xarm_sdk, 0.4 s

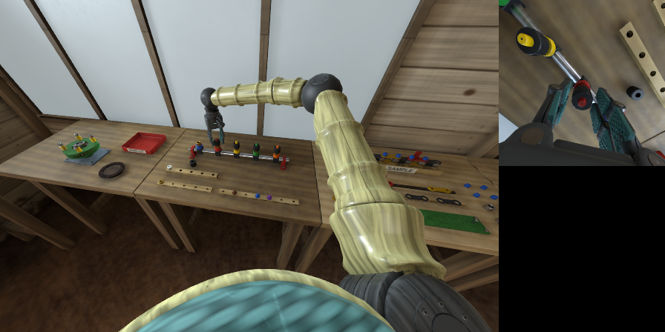R 921 -166 120, 0 0 -100, -2 100 0, 44. Head -22 43. Camera 127 -32 666, 67 -28 -69, -38 -93 0
arm.set_servo_cartesian([921.3, -166.0, 120.2, 180.0, 0.3, -178.9])
arm.set_gripper_position(331)
head.move(-22.3, 43.3)

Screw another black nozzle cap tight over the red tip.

arm.set_servo_cartesian([920.8, -165.6, 120.3, 179.7, -0.3, -211.2])
arm.set_gripper_position(187)
